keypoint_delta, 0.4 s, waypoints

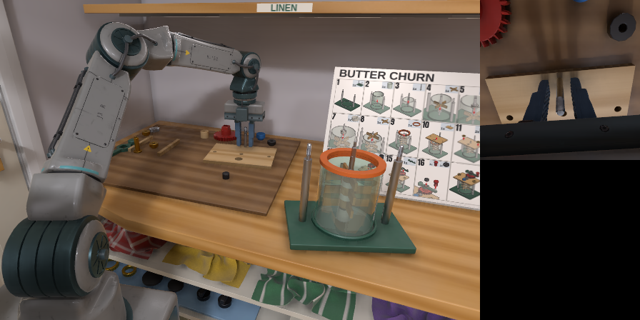R 15 352 900, 1 100 -1, 97 -1 -23, 26. Base. Camera 390, 0 42 91, 100 0 0

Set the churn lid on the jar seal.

R501503503500499501500499501 B500500500
